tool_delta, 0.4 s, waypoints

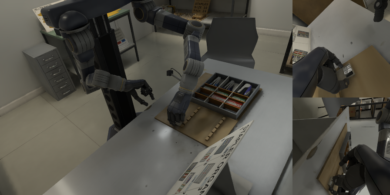R -79 566 707, 56 70 -43, 65 -5 76, 17, tips 15 24 125, 15 69 126, 6 43 74, -10 40 66, -21 39 59. L 34 622 616, 0 100 0, 68 0 73, 17, tips 15 -24 124, 15 -70 125, 7 -44 74, -10 -40 66, -22 -39 59. Base. Camera 1397, -10 61 79, 99 16 0

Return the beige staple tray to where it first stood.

R497459500501500500499t500500500i500500500m500500499r500501499l499500499 L500501480500500500484t501493499i501505499m500500495r500500495l501500497 B500500500
